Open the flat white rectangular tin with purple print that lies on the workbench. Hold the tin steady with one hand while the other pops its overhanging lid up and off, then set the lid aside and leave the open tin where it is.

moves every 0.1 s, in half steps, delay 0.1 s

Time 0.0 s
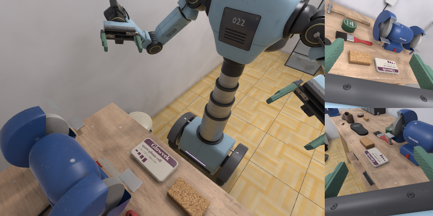C546 R465576394528520406407480468110e484616488 L567573313412519457453470583110e668613355

hold
R502500494502498501500 L493498499504498501500
R502500484504496501500 L478498498509494502500
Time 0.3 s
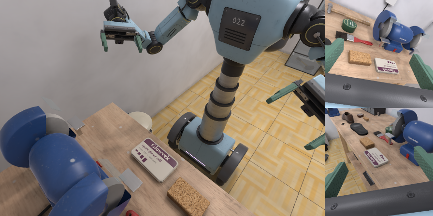C546 R465576394528520406407480468110e484616488 L567573313412519457453469583110e668613355

R504502472509496502500 L463498499515488504500
R505504464510494503500 L450498499520484503496
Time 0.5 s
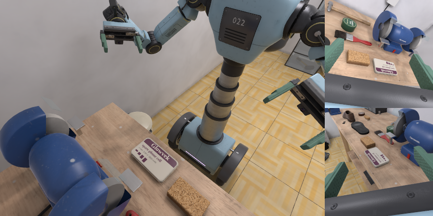C546 R465576392529522407408480466110e483616487 L564573312413520455451465580110e665613353

R509506456513490503500 L444498500525482504500
R509510449516488502500 L442502500526480505500
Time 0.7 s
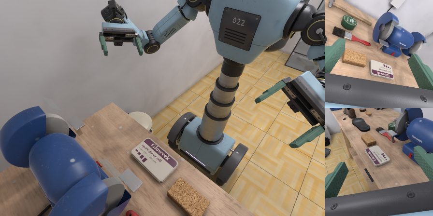C546 R466576388532527409409480463110e481613484 L558572312416522451446458573106e657615349

R510514445516490502500 L441506504528480507500
R510518442515490504500 L442510506526480505496
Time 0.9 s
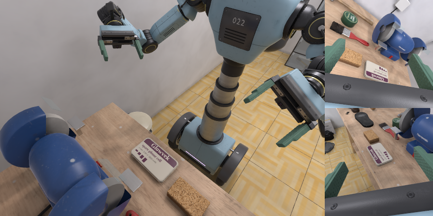C546 R467577382535533412411482457110e478610479 L552573312419526447442449564106e647616345

R511522443516488505500 L444514507528480504500
R510526445516488505500 L445516508528480504500
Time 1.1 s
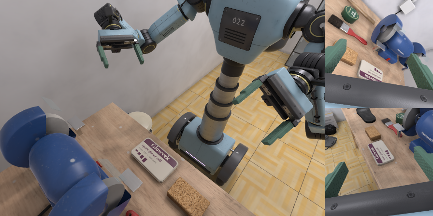C546 R468579375538538416413483453110e476608473 L545574313422530444439442554102e636618344

R511530447516488502500 L445520513526480505500e446480478
R509532449515490504500 L446524514526480505497e498434435
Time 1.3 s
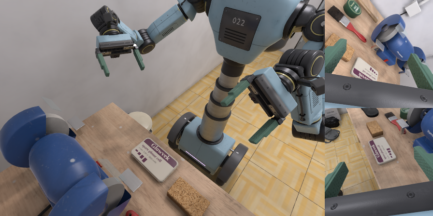C546 R470582369542544421416485448110e474605467 L539576314426534442437436543102e625618345

R511536450515490504500 L454528510528480507500e513410421
R510540452515490504500 L457534510528480507500e498418438
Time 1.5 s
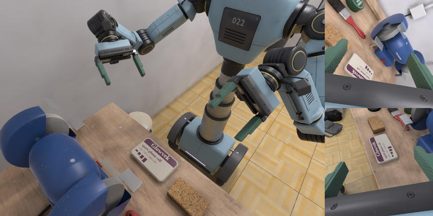C546 R471586364544549425418487444110e474603462 L533579316430539440435431531099e624612338

R507544455515492504500 L456538514528480507500e476438459
R509544456513492503500 L455540518529480505497e460458476
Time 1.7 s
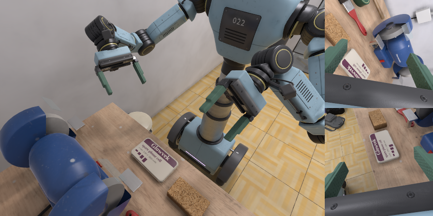C546 R472591358546554430421489440110e474601457 L528582317433543439435426519099e624603331

R508546458512492504500 L457542520529480505500e455474490
R508548461510492503500 L457546522526480505500e452484500
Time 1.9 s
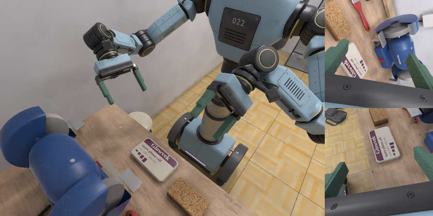C546 R472596354548558434423492437110e475599452 L523587319437549439436424505096e619599328

R507552462512492501500 L458550525526480505500e452494506
R505552464510492503500 L458554525528480507496e453502512
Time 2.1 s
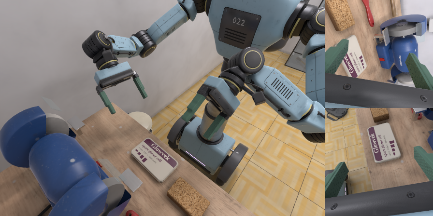C546 R473601349549561438425494434110e476597447 L519592321441553440437422493096e614597328

R507552465510494503500 L459556526528480507500e455508516
R507552468510494503500 L462560529528482507500e460512519
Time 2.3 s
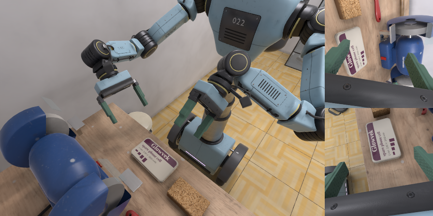C546 R474607345551564442427496432110e477596442 L514598324444558441440422480092e609597330

R507550472509494502500 L464562530526482505500e463514522
R504544475508496503500 L465564531526482505500e465516526
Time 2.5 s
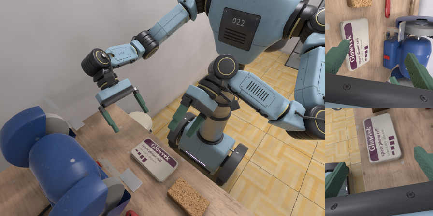C546 R474613342551566446429498430110e479594438 L510605327447563444444424468092e604598332

R503538480506496502500 L469558529522484504500e472516523
R502530484504496501500 L479548524518488504497e480514520
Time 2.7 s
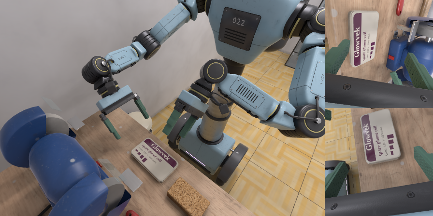C546 R475617339552568448430499429110e481592434 L506612331449568446448426457092e600600334

R502520491 L487530513512492501497e487510513
R501508496 L495512506e494504505
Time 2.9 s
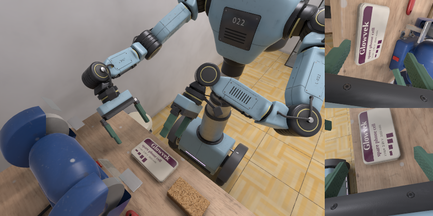C546 R475620338553569450431500427110e482590431 L504616333451570448451429450089e598601337

L499502502502500501500
hold
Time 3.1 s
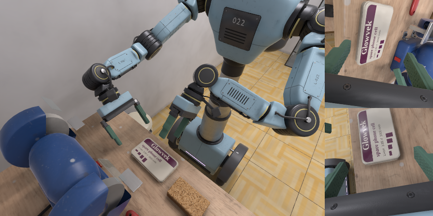C546 R475621338552569450431500428110e483590430 L504617333451571449451429449089e597602337

hold
hold
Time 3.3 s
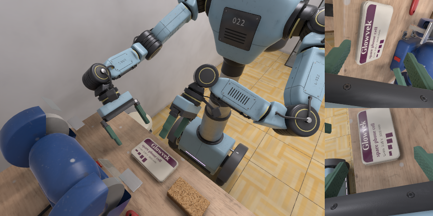C546 R475621337552569450431500428110e483590430 L504617333451571449451429449089e597602337

R500504500 L499502502
R506520495502500501500 L491510498500498500500
